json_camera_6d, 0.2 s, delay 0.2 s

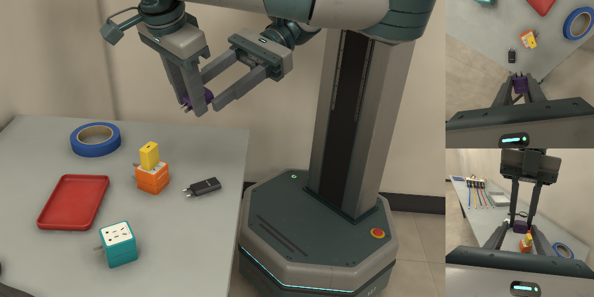R -32 -99 826, -73 59 -34, -66 -49 58, 64. L -55 -83 815, 18 64 74, -65 -49 58, 39. Camera 588, 0 -83 -56
{"right": {"position": [-0.032, -0.099, 0.826], "rotation": [-0.174, -0.645, -0.744, -0.657, -0.486, 0.576], "gripper": 0.064}, "left": {"position": [-0.055, -0.083, 0.815], "rotation": [-0.741, 0.586, -0.329, -0.648, -0.492, 0.582], "gripper": 0.039}}

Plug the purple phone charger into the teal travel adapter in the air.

{"right": {"position": [-0.032, -0.099, 0.826], "rotation": [-0.175, -0.645, -0.744, -0.658, -0.486, 0.576], "gripper": 0.052}, "left": {"position": [-0.055, -0.083, 0.815], "rotation": [-0.740, 0.587, -0.328, -0.648, -0.492, 0.582], "gripper": 0.029}}
